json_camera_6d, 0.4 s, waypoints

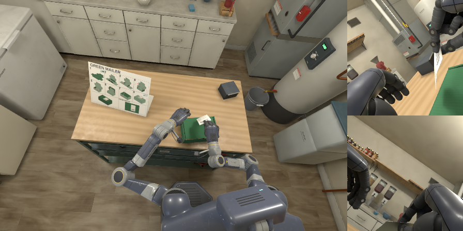R 190 42 1001, -14 -55 83, 2 -84 -55, 0, tips 13 42 123, 17 51 124, 6 45 63, -10 43 56, -22 41 51. L 72 19 1042, 28 5 96, -62 77 15, 50, tips 15 -14 124, 21 -79 126, 4 -79 125, -12 -80 122, -27 -82 109. Base. Camera 1972, 9 -45 -89
{"right": {"position": [0.190, 0.042, 1.001], "rotation": [-0.990, 0.058, -0.132, 0.024, -0.836, -0.549], "gripper": 0.000, "thumb": [0.013, 0.042, 0.123], "index": [0.017, 0.051, 0.124], "middle": [0.006, 0.045, 0.063], "ring": [-0.010, 0.043, 0.056], "little": [-0.022, 0.041, 0.051]}, "left": {"position": [0.072, 0.019, 1.042], "rotation": [0.729, 0.638, -0.248, -0.623, 0.768, 0.146], "gripper": 0.050, "thumb": [0.015, -0.014, 0.124], "index": [0.021, -0.079, 0.126], "middle": [0.004, -0.079, 0.125], "ring": [-0.012, -0.080, 0.122], "little": [-0.027, -0.082, 0.109]}, "base": [0.000, 0.000, 0.000]}

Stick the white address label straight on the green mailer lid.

{"right": {"position": [0.186, 0.048, 1.010], "rotation": [-0.951, -0.183, -0.251, 0.289, -0.818, -0.498], "gripper": 0.000, "thumb": [0.021, 0.054, 0.119], "index": [0.019, 0.039, 0.119], "middle": [0.006, 0.045, 0.062], "ring": [-0.010, 0.044, 0.056], "little": [-0.021, 0.041, 0.051]}, "left": {"position": [0.072, 0.019, 1.042], "rotation": [0.729, 0.638, -0.249, -0.623, 0.768, 0.145], "gripper": 0.050, "thumb": [0.015, -0.014, 0.124], "index": [0.021, -0.080, 0.125], "middle": [0.004, -0.079, 0.126], "ring": [-0.012, -0.080, 0.122], "little": [-0.027, -0.082, 0.109]}, "base": [0.000, 0.000, 0.000]}
